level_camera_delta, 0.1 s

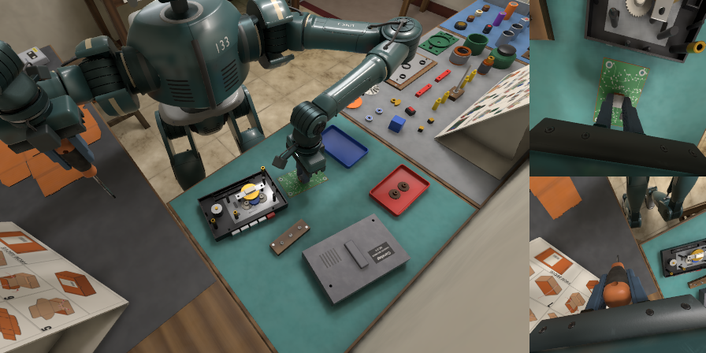R -381 426 343, -1 100 3, 91 0 41, 32. L 69 660 447, 0 100 -1, -45 1 89, 17. Base. Camera 676, -4 83 56, 100 5 0

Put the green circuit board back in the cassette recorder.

R500500500500500500469 L500490500500500500483 B500500500
